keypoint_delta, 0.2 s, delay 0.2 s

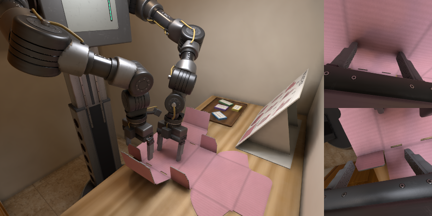R -101 430 528, -5 100 4, 75 6 -65, 109. L 11 471 550, -14 98 -16, 76 0 -65, 86. Base. Camera 488, -1 45 90, 100 3 0

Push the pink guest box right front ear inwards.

R491512505491497496497503505 L504496498503501498494499502 B500500500
